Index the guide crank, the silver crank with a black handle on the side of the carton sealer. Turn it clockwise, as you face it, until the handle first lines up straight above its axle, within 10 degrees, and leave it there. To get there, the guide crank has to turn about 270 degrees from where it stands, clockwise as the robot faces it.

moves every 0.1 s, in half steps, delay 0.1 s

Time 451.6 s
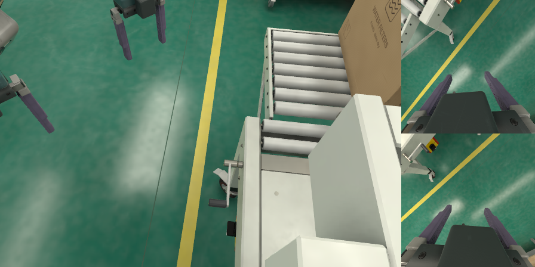C558 R430603306500600500422500437080e380562294 L471615377500600500422500437080e469571430

hold
R500504500 L500504500
R500512500e500512500 L500512500e500512500
R500524500e500524500 L500524500e500526500
R500536500e500536500 L500536500e500538500
R500546500e499544498 L500546500e499540503
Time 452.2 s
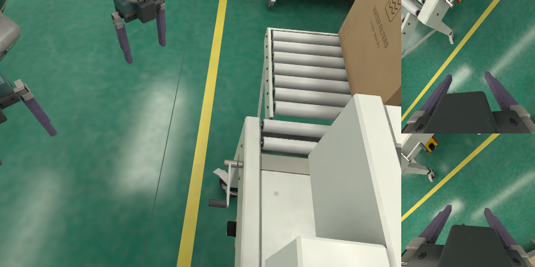C558 R430606306500600500422500437080e380564294 L471619376500600500422500437080e469573430

R500552500e499548498 L500552500e499540503
R500550500e499548498 L500550500e499540503
R500544500e500544500 L500544500e501540502
R500544500e500544500 L500544500e500544500
R500546500e500546500 L500546500e500546500
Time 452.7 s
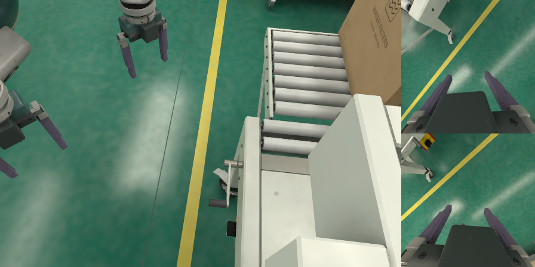C558 R430618306500600500422500437080e380576294 L471631376500600500422500437080e468583430

R500544500e500544500 L500544500e500546500
R500544500e500544500 L500544500e500544500
R500544500e500544500 L500544500e500544500
R500542500e500544500 L500542500e500544500
R500542500e500542500 L500542500e500542500
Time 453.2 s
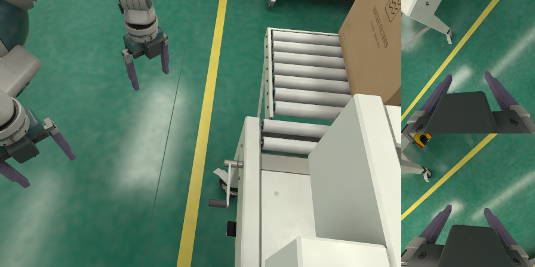C558 R430630306500600500422500437080e380587294 L471642376500600500422500437080e468594430

R500538500e500540500 L500538500e500540500
R500540500e500538500 L500538500e500540500
R500538500e500538500 L500538500e500540500
R500540500e500540500 L500540500e500540500
R500538500e500540500 L500540500e500540500
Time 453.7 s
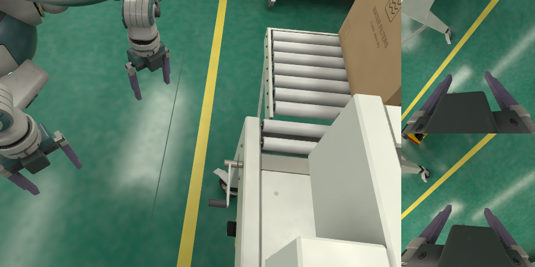C558 R430639306500600500422500437080e380597294 L471652376500600500422500437080e468605430

R500538500e500538500 L500538500e500538500
R500534500e500534500 L500534500e500536500
R500526500e501530502 L500526500e501536497
R500514500e501520502 L500514500e502528495
Le502514495
